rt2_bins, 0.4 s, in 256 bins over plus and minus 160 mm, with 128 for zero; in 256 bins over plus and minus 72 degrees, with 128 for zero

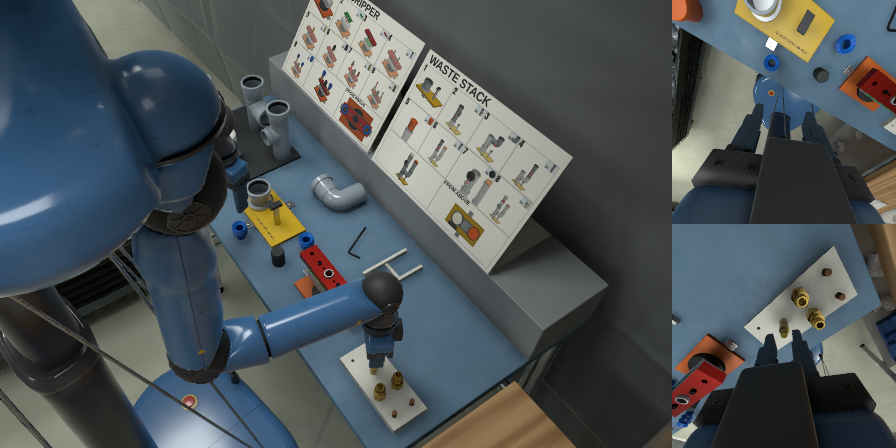R 342 -314 88, 0 0 -100, -64 -77 0, 24. L 338 132 201, 0 0 -100, 18 -98 0, 57. Base. Camera -120 -689 1204, 44 47 -77, 72 -69 0

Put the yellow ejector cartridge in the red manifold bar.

0 127 128 113 128 128 128 189 128 128 128 128 128 128 102 128 128 128
